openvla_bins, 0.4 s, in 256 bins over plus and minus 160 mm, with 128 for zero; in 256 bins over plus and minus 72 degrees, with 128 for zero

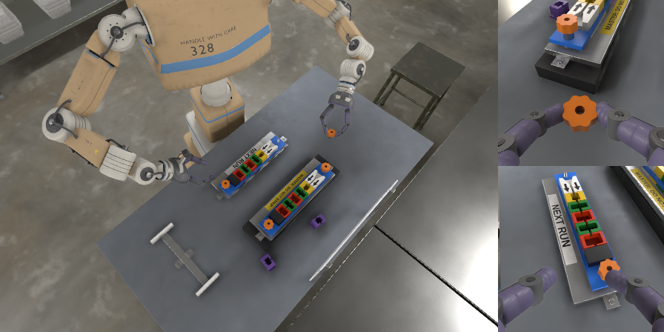R -139 13 1060, 68 0 74, 46 78 -42, 42, tips 0 -30 146, 0 29 147. L 304 -125 1182, -29 95 14, -94 -31 17, 21, tips 0 18 145, 0 -19 146. Base. Camera 1062, 0 -48 -88

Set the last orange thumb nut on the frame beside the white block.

128 128 128 128 128 128 85 128 128 128 128 128 128 52 127 128 128 140 150 12 128 128 128 128 128 128 128 128 128
